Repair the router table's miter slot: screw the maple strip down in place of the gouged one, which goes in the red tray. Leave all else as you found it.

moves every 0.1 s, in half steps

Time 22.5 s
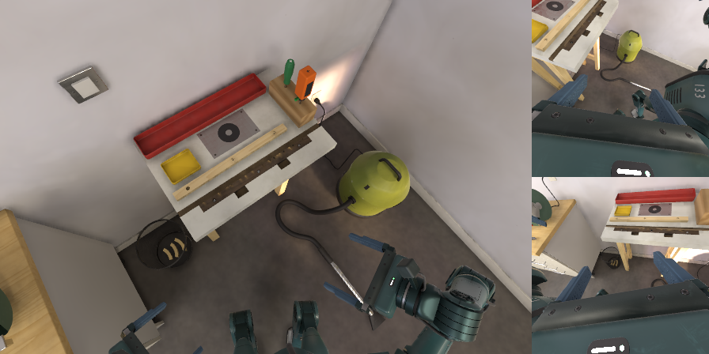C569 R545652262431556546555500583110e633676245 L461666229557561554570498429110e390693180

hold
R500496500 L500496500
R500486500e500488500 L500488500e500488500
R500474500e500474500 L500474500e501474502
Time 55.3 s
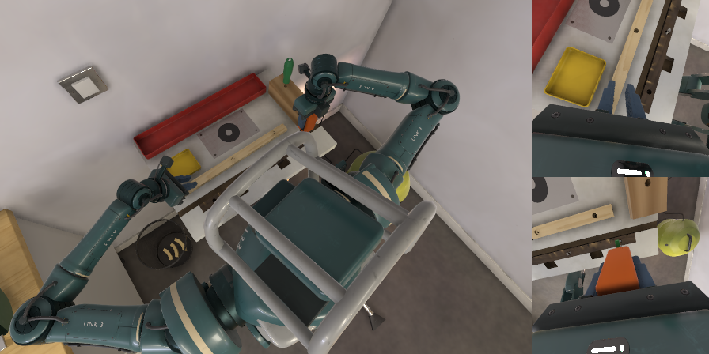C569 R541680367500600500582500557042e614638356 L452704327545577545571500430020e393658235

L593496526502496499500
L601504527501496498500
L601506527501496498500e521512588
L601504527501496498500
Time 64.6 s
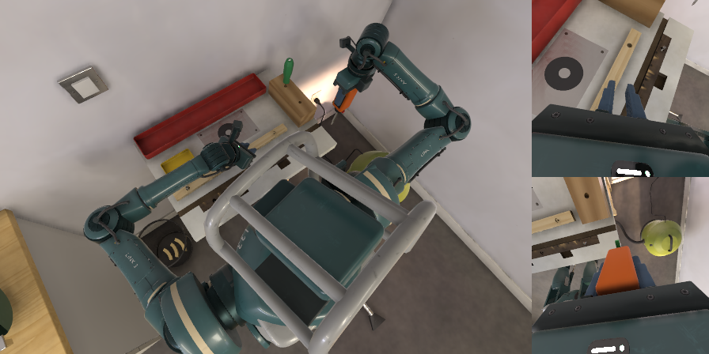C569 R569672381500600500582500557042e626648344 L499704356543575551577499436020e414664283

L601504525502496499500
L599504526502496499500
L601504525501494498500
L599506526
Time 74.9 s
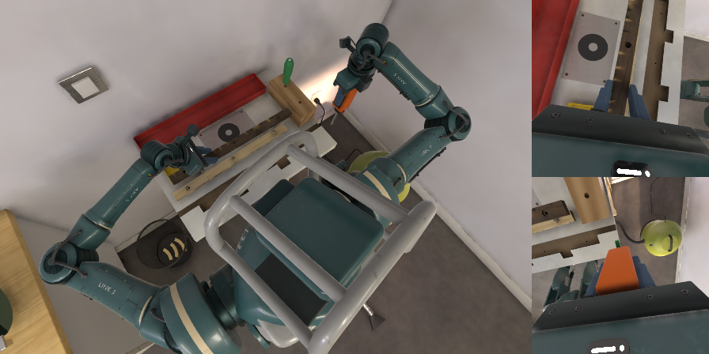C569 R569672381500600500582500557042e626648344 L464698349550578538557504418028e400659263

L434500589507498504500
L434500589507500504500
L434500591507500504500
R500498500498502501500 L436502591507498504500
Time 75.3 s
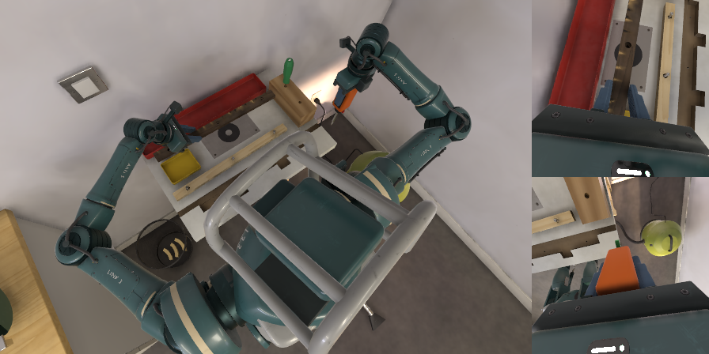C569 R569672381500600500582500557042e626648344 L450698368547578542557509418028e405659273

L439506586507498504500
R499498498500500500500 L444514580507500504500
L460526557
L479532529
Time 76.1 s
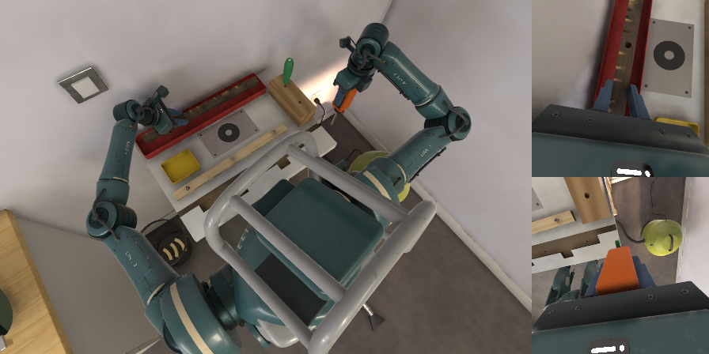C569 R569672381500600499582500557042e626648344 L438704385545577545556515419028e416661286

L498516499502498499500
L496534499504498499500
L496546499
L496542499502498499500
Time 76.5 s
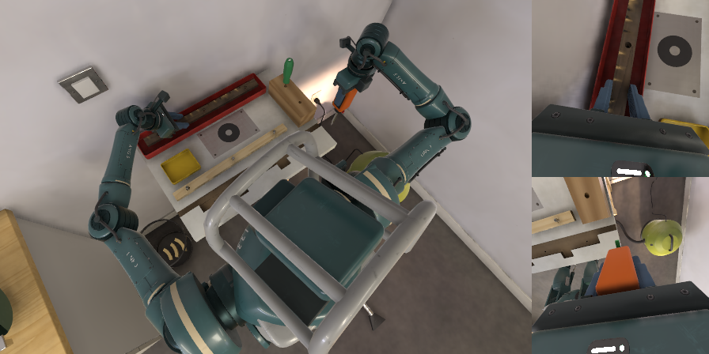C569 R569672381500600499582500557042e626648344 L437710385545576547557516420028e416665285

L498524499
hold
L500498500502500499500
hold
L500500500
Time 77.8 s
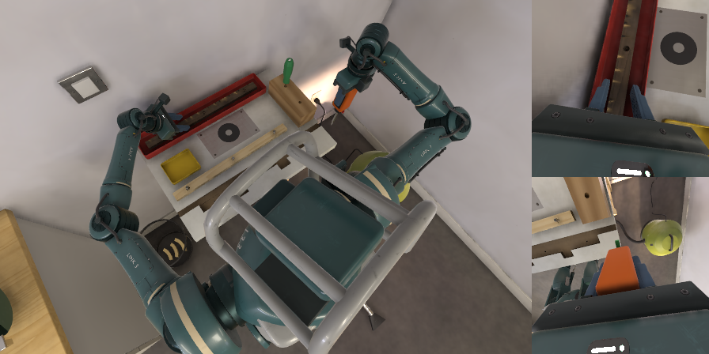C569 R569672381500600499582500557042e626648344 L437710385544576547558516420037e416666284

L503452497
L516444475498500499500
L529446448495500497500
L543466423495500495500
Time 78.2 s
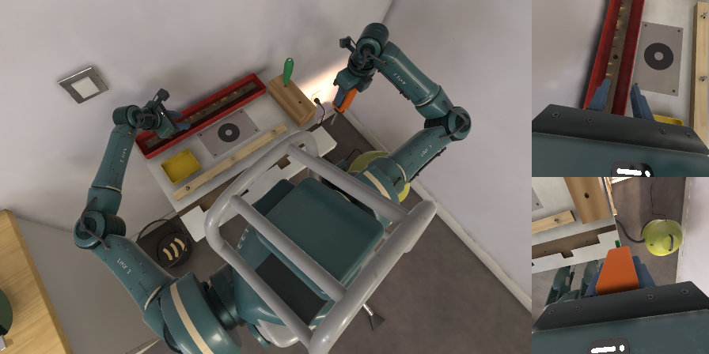C569 R569672381500600499582500557042e626648344 L441699378545577546558514420037e411661280

L551490409492500494500
L555504401492500494500e459498435
L557506401492500494500e462494434
L558506398490500494500
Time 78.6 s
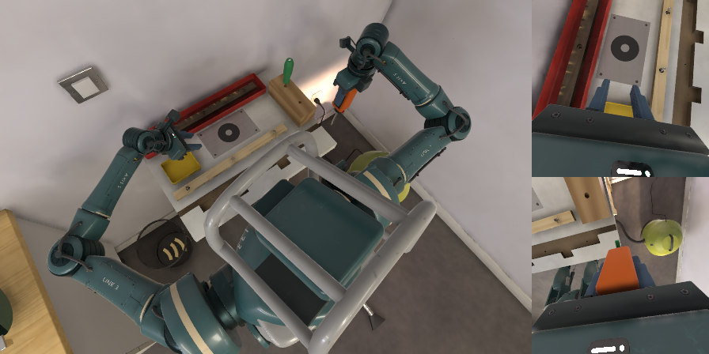C569 R569672381500600499582500557042e626648344 L453699357548577542559507420037e401660266

L557508401490500493500
L555518409491500492500
L550532421492500494500
L534542453
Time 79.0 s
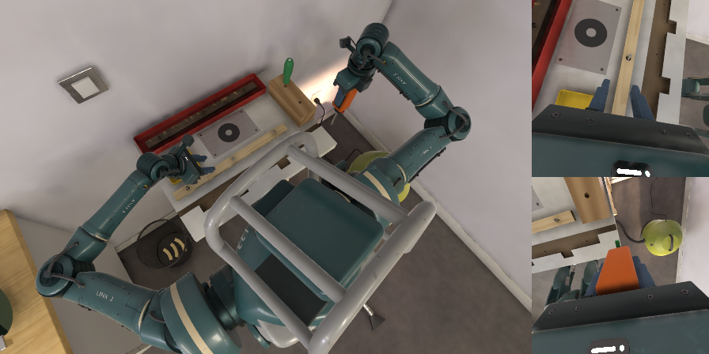C569 R569672381500600499582500557042e626648344 L464704340551577538560500420037e397661256

L517542485498502499500
L504528501
hold
L500500500
hold
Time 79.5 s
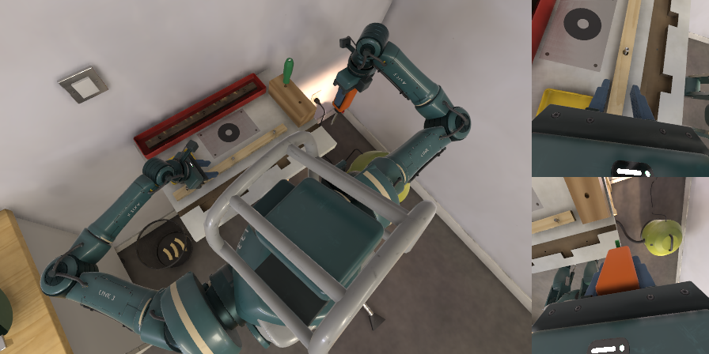C569 R569672381500600499582500557042e626648344 L465709339551577537559499419037e398664255

hold
L499510498
L499520498
L498530501
L498530501
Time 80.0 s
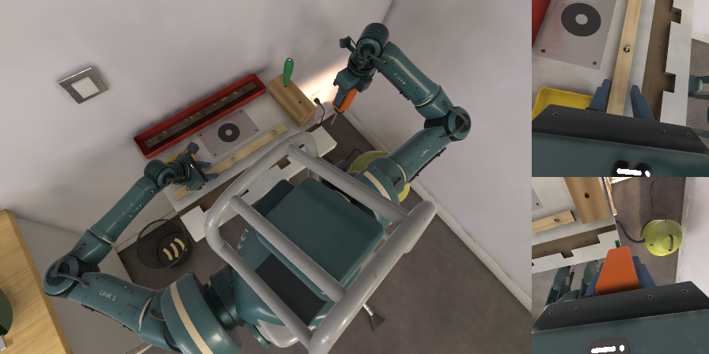C569 R569672381500600499582500557042e626648344 L465712339551577537559499419037e398666255

L500520500
hold
hold
L500500500500498500463
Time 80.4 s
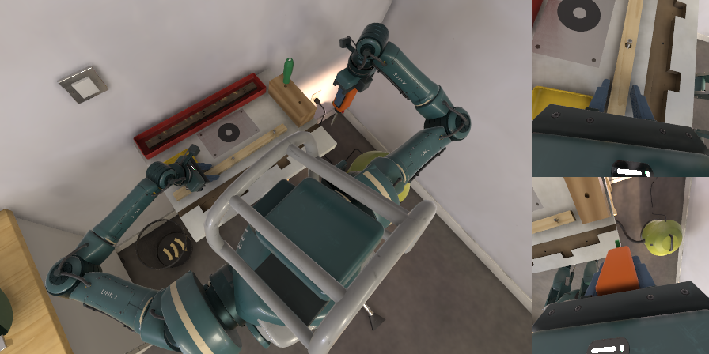C569 R569672381500600499582500557042e626648344 L465715339551577537559500419037e399667255

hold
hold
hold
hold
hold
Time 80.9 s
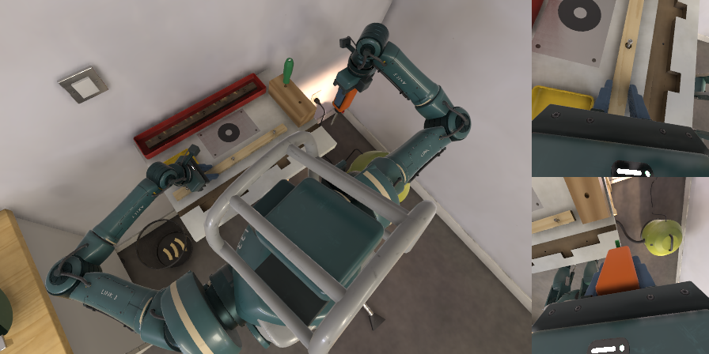C569 R569672381500600499582500557042e626648344 L465715339551577537560499420028e399667255

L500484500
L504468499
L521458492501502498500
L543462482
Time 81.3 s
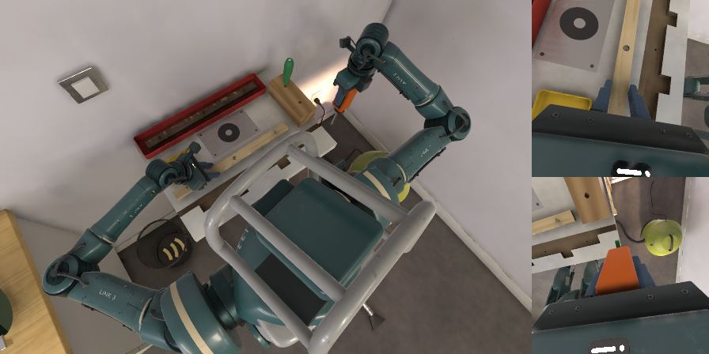C569 R569672381500600499582500557042e626648344 L468709338552577537559499419029e398665255

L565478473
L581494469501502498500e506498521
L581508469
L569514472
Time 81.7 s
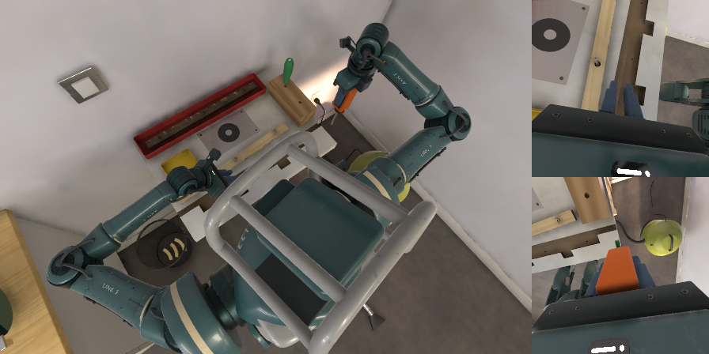C569 R569672381500600499582500557042e626648344 L484708332553576537558499419009e400664260

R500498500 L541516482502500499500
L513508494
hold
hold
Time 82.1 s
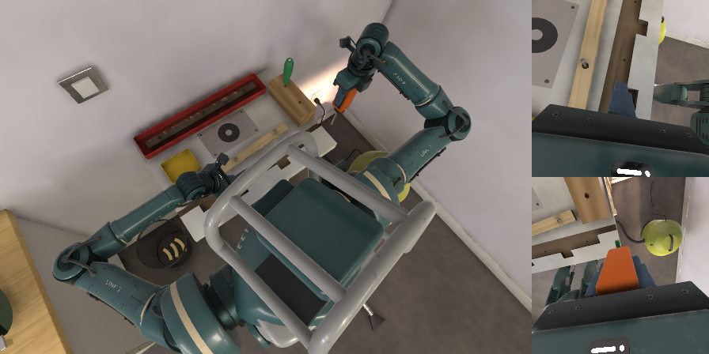C569 R569672381500600499582500557042e626648344 L487710330553576538558500419000e401666262

L477498508500498500539
L452496516498496501500
L433496521499496502500
L430496524499496502500
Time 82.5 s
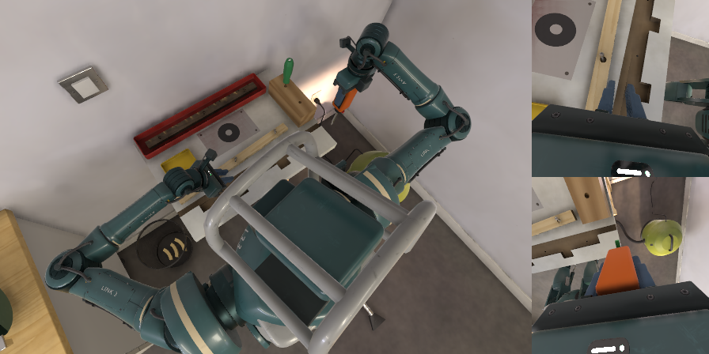C569 R569672381500600499582500557042e626648344 L477709334551577538560500420024e399665258

L434496523499494502500
L443494518
L466496512500498500500
hold
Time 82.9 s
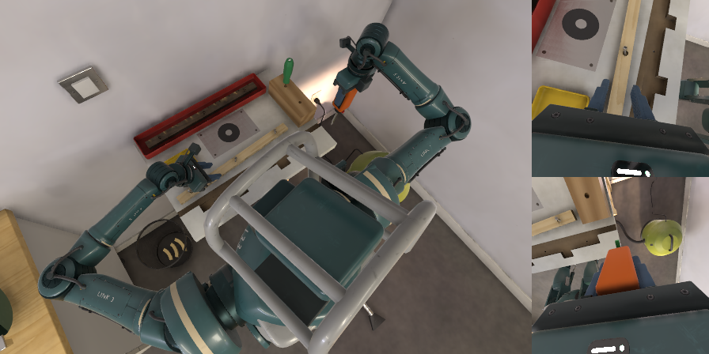C569 R569672381500600499582500557042e626648344 L467708337550577539562500422039e397663254

hold
hold
hold
L502514499
L502528499
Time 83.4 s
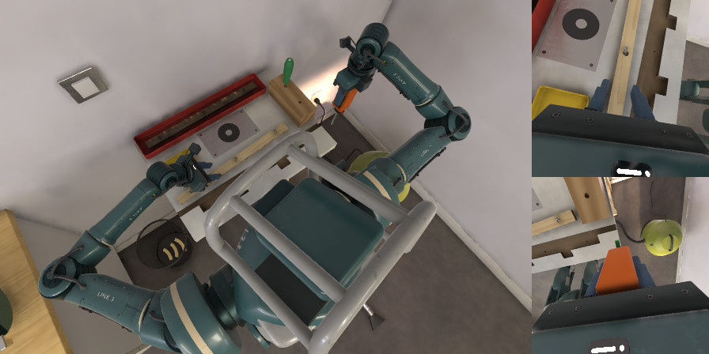C569 R569672381500600499582500557042e626648344 L467709337550577539562500422039e398664254

L501534498
L499532498
L500520500
hold
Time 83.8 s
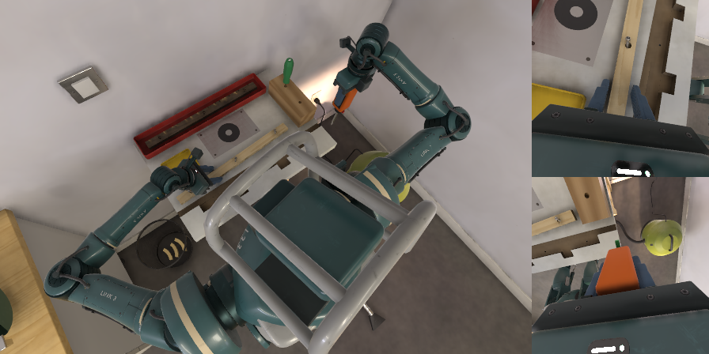C569 R569672381500600499582500557042e626648344 L467715337550577539562500422039e398667254

hold
L500500500500498500461
hold
hold
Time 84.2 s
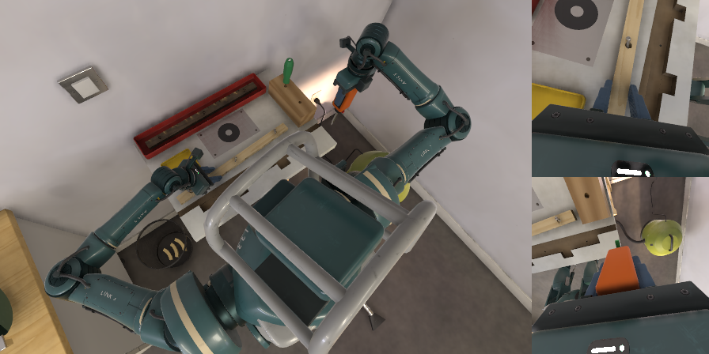C569 R569672381500600499582500557042e626648344 L467715337550577540563500422029e398667254

hold
hold
hold
L499484498
L501468498
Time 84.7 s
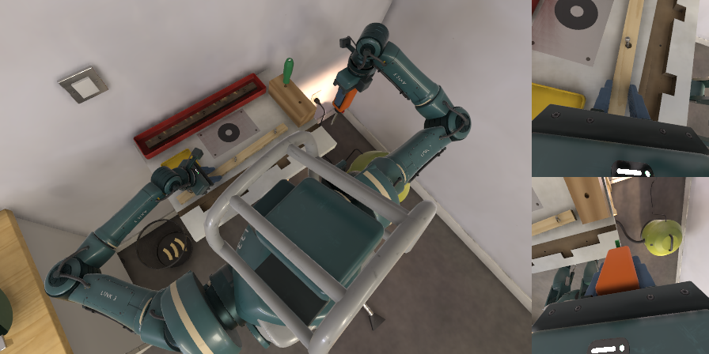C569 R569672381500600499582500557042e626648344 L467714337550577540563500422028e398667254

L519458495500502500500
L538462487501504498500e499480513
L561476481503506497500
L574492475503506497500
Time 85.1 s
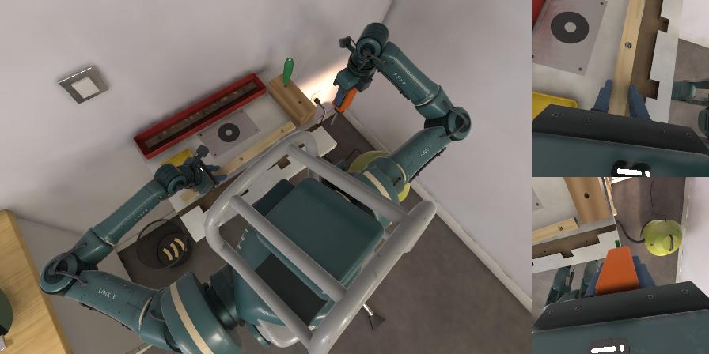C569 R569672381500600499582500557042e626648344 L475707335551577539561500421028e398663257

L573508473501506498500
L560518477501506496500
L534524486
L511526495
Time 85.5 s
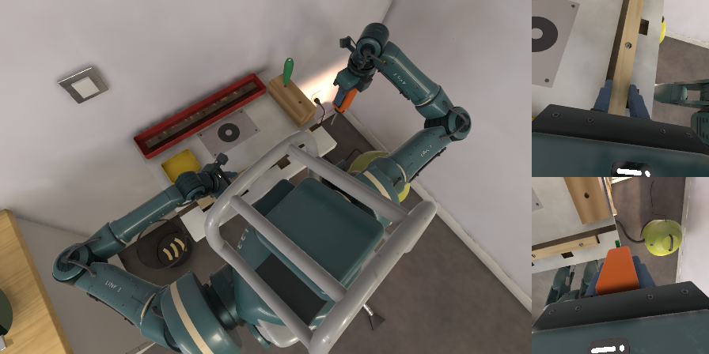C569 R569672381500600499582500557042e626648344 L487711330554576537558499419028e401667261

L500516500
L500506500
hold
hold
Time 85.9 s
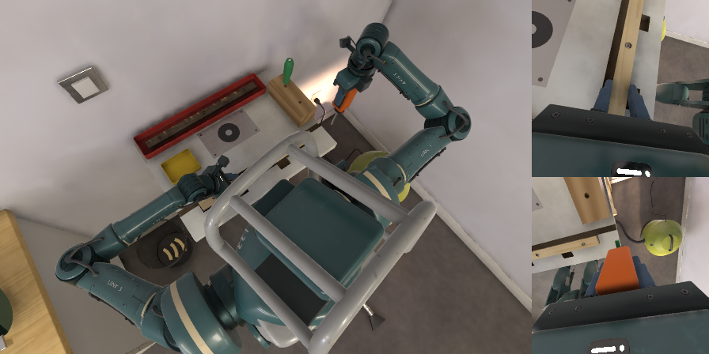C569 R569672381500600499582500557042e626648344 L487713330554576537558499419028e401668261

L498506501
L500512500501500502500
L500514500
L500510500
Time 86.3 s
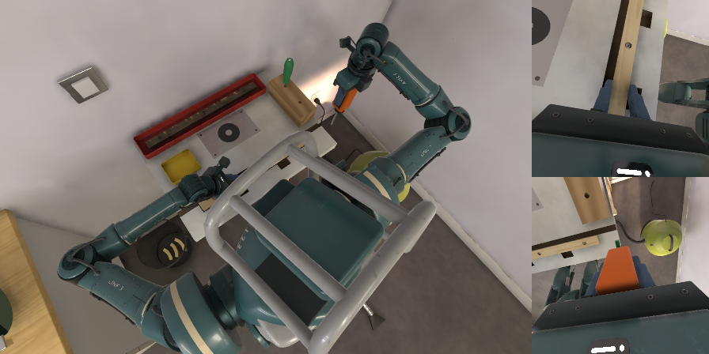C569 R569672381500600499582500557042e626648344 L487715330553576537558500418028e402669261

L498506499
L495502497
L495500497
L495500497
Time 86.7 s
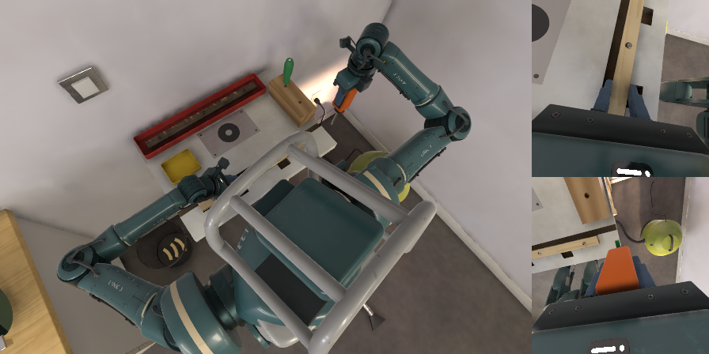C569 R569672381500600499582500557042e626648344 L486716330553576537558500418028e401670261

L498502499501498502500
L497506497499498502500
L500506494
L502504493
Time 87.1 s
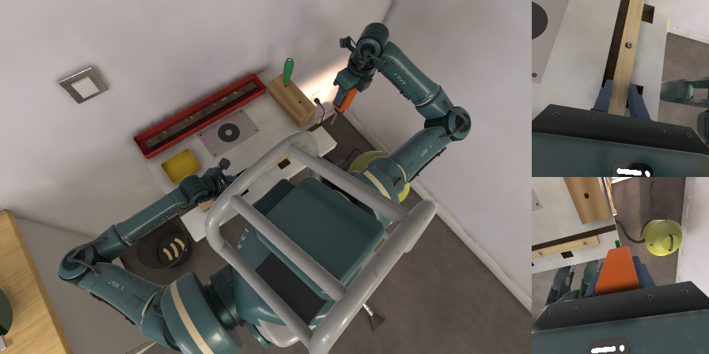C569 R569672381500600499582500557042e626648344 L487717329552577537558500419028e402670261

L502506493500500500500
L501508496
L499510498
L499510498
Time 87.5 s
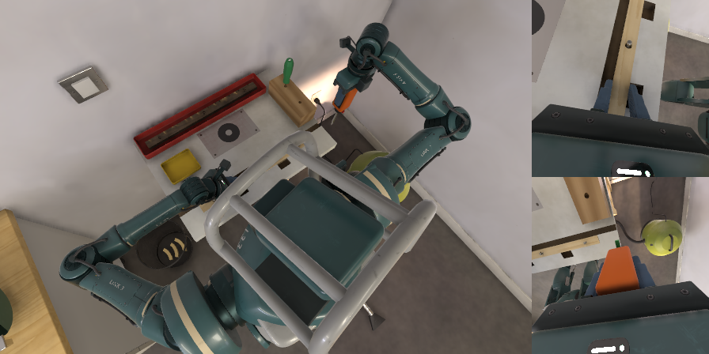C569 R569672381500600499582500557042e626648344 L487718329552577537558500419028e402671261

hold
hold
L500502500499500502510
L500502500499500502508
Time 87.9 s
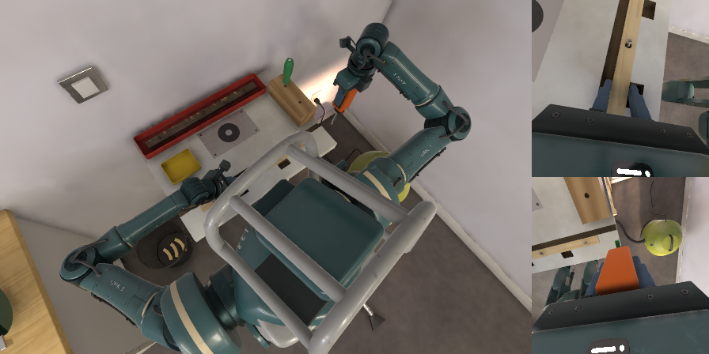C569 R569672381500600499582500557042e626648344 L487719329552577537558500419035e402671261

L500502500
hold
R496498499 L500498500
R478498488 L498482501
R453500474 L501458502502500499540
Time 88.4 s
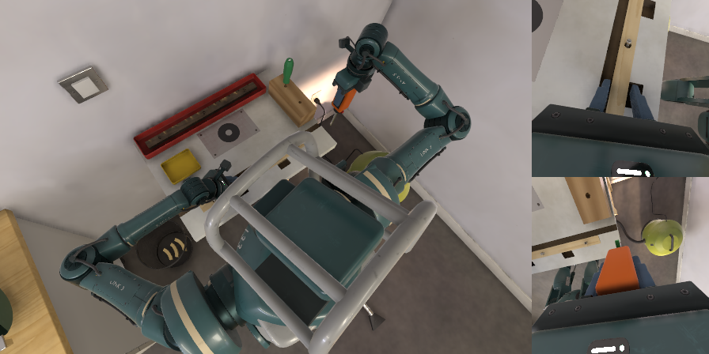C569 R567672380500600499582500557042e625648345 L487718329551578537558500419036e402670261

R426500461 L509434508503500495540e495466512
R410500453 L523420516506500490540
R407502451 L549430534512502482500
R412504452501500502500 L572446548518502474500
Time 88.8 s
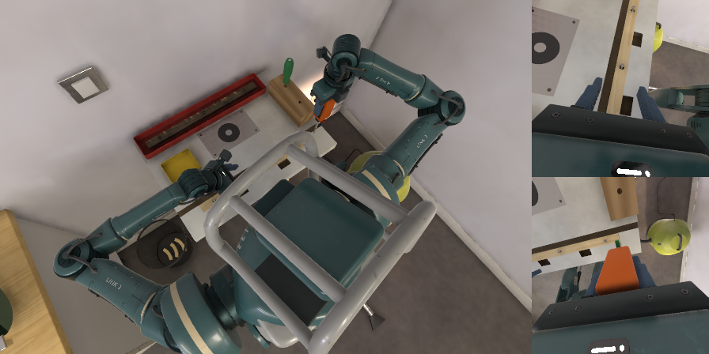C569 R550672371501600500582500557042e618641353 L492703333556572540558500418067e402666265

R436514466 L583456558521500471500
R465522481 L583458558520500469500
R490516493 L583458558520500469500e544538544
R498504499 L582458556522500469500e547540541
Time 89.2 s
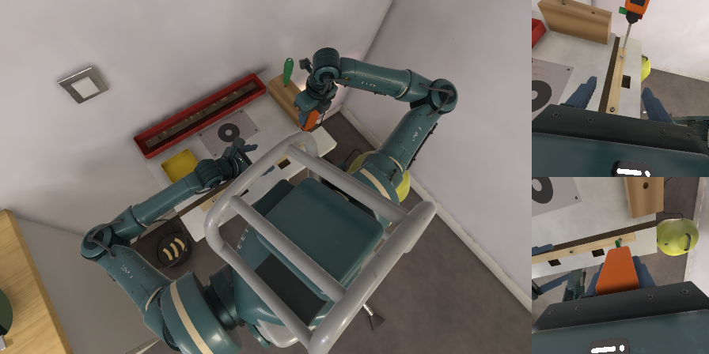C569 R541676366500600500582500557042e613638357 L509694345570552549557499418080e411673275

L582458556522500469500e555544540
L580462556521500471500e561544541
L578472555516500477500e566538542
L575484551510500485500e568528543
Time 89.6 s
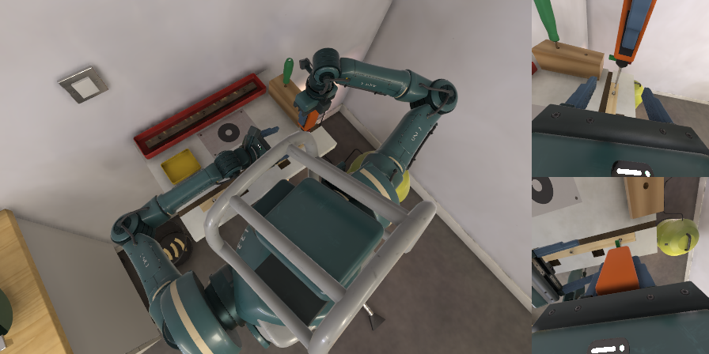C569 R541676367500600500582500557042e613638357 L526687357578531554557499418080e423681284

L570496549506498492500e568518541
L563504545
L552508535
L539508528
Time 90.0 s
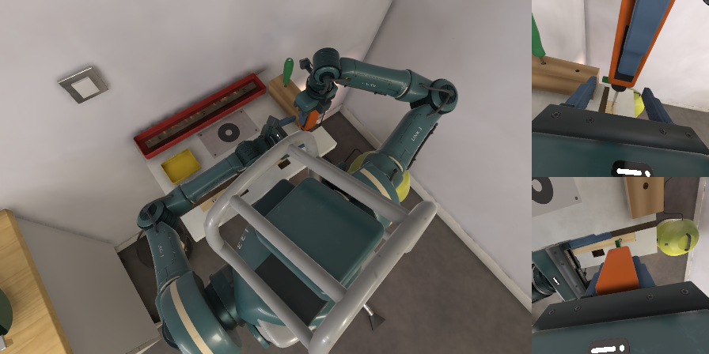C569 R541676367500600500582500557042e613638357 L539687366579526555557499418080e436683292

L523504516
hold
L500502500500500500500
hold
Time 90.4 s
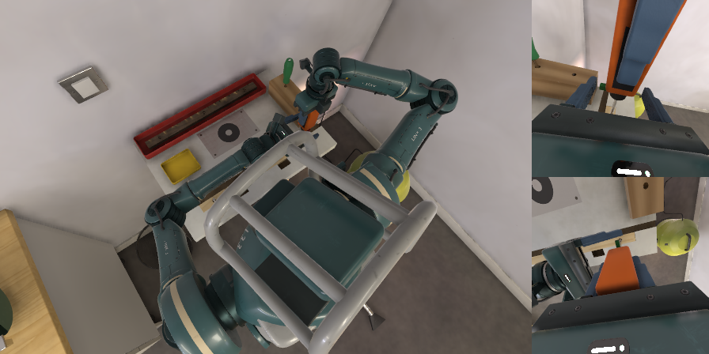C569 R541676367500600500582500557042e613638357 L542687368579526555557499418080e440683294

L498500501
hold
L501500498
L506500490
L510498485
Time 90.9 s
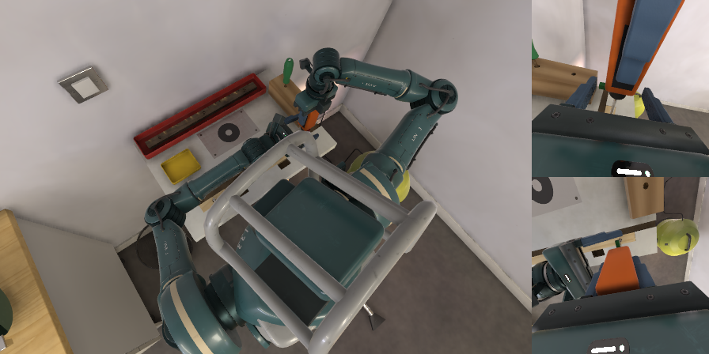C569 R541676367500600500582500557042e614638357 L543687367579526555557499418080e440684293

L512496482
L512496482
L510496485
hold
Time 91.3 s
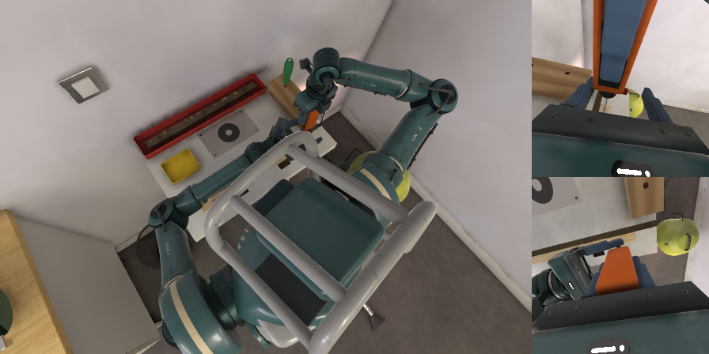C569 R541676366500600500582500557042e613638357 L545687364579526555557499418080e441686292

hold
hold
L487498491
L468496482
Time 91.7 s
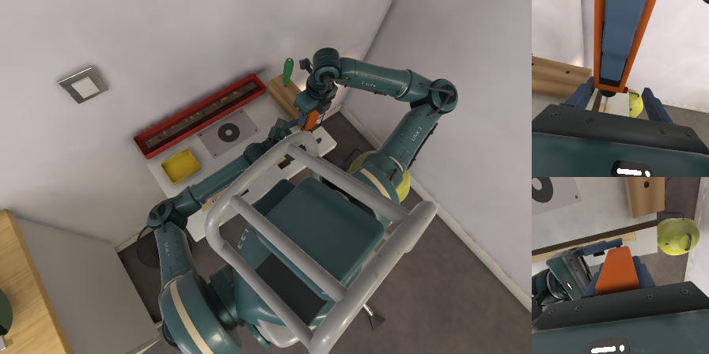C569 R541676366500600500582500557042e613638357 L543687363579526555557499418080e440686292

L447494474
L432494467e434488467
L421496464496498507500
L417498463491496513500
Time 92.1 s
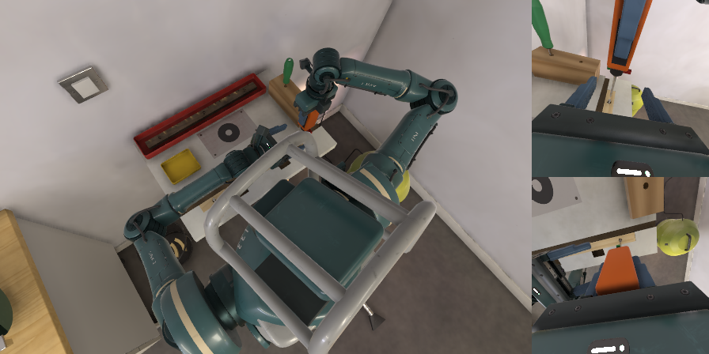C569 R541676367500600500582500557042e614638357 L528686356578530555558500419080e427684285

L422500466487496518500
L429504470485494519500
L446504478488494516500e462460484
L463504486491496513500e474468491
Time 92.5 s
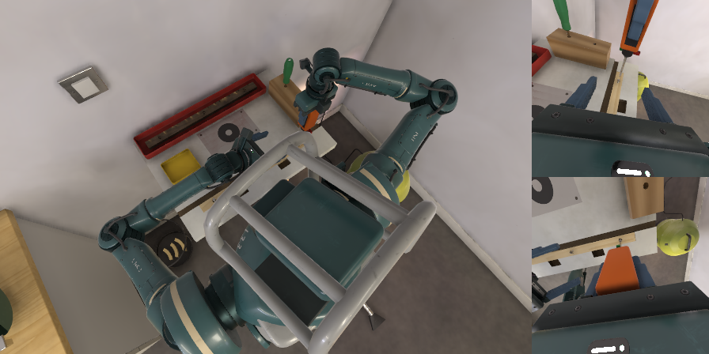C569 R541676367500600500582500557042e614638357 L515686350571544555562500421080e416677279

L481502493
L493500498497500503500
hold
L500500500
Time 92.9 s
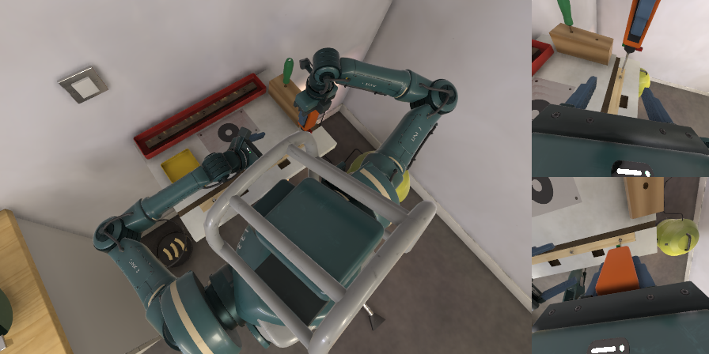C569 R541676367500600500582500557042e613638357 L513686350570547554562499421080e414675279

R500500500
R500512500
R498524501
R498524499
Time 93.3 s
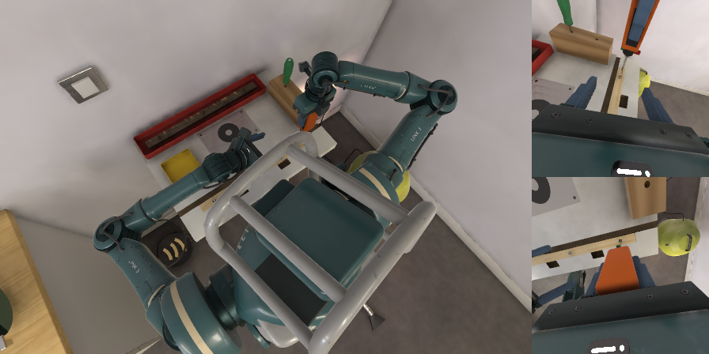C569 R541680367500600500582500557042e614639357 L513686350570547554562499421080e414675279

R499516498
R500508500 L500500500
R500510500
R498514501
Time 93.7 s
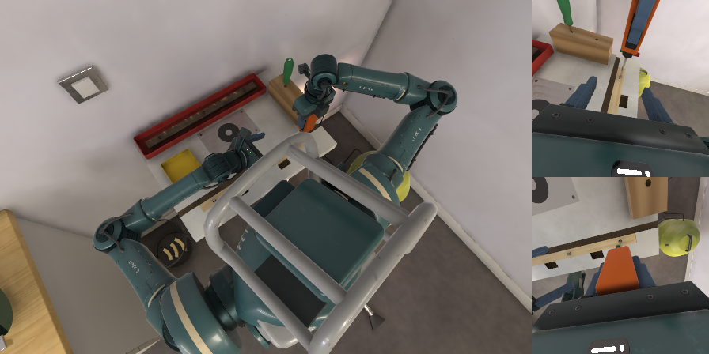C569 R541680366500600500582500557042e614639357 L513686349570547554562499421080e414675279

R500514500
R500516500
hold
hold
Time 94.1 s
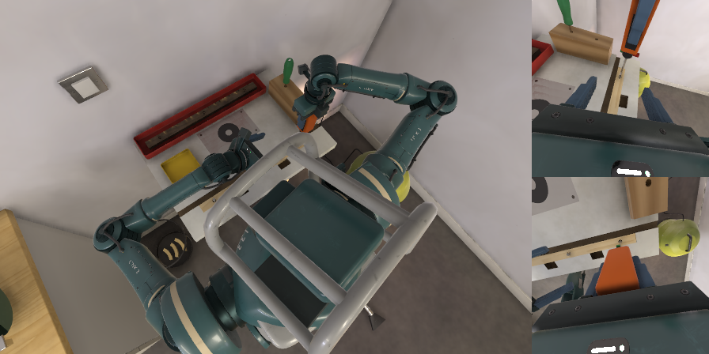C569 R541681366500600500582500557042e614640357 L513686349570546554562499421080e414675279

R501516502
hold
R500516500
hold
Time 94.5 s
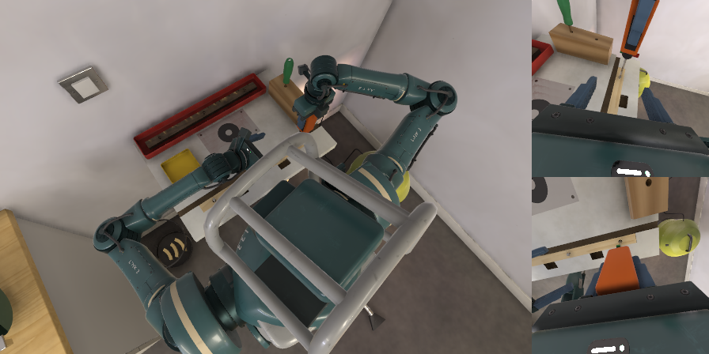C569 R541681366500600500582500557042e614640357 L513686349570546554562499421080e415675279

hold
R499516502
hold
R500516500
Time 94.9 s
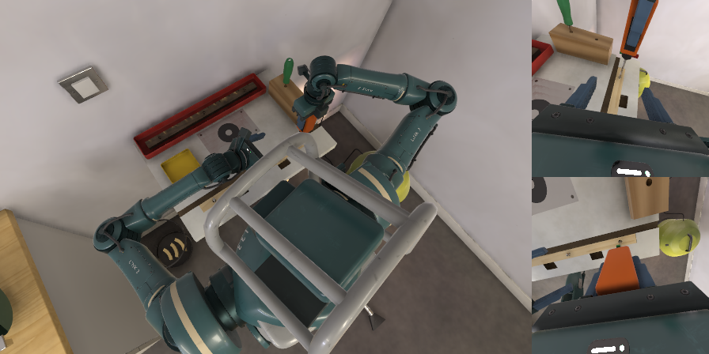C569 R541682366500600500582500557042e614640357 L513686349570546554562499421080e414675279

hold
hold
R501516502
hold
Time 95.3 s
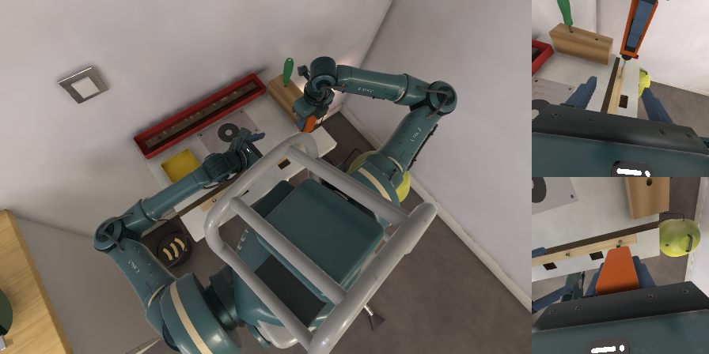C569 R541682366500600500582500557042e614640357 L513686349570546554562499421080e414675279

R500516500
hold
R500516500
hold
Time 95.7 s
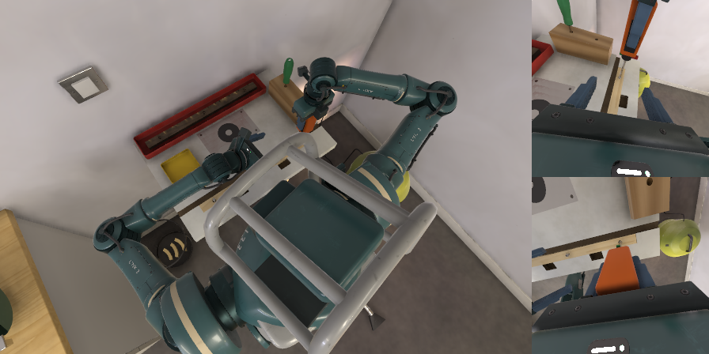C569 R541683366500600500582500557042e614640357 L513686349570546554562499421080e414675279

R501516502
R501516502
R500516500
R500516500
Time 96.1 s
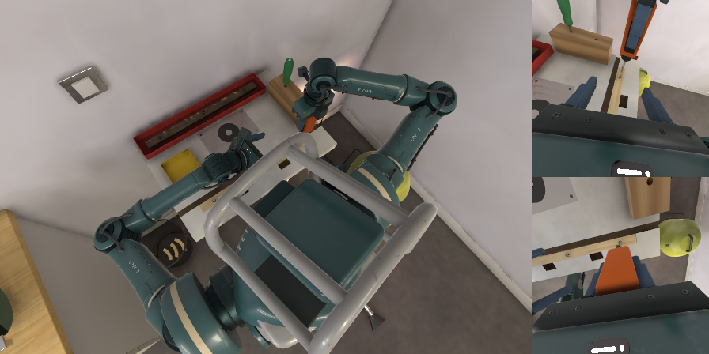C569 R541683366500600500582500557042e614640357 L513686349570546554562499421080e414675279

R500516500
R500516500
R500516500
hold
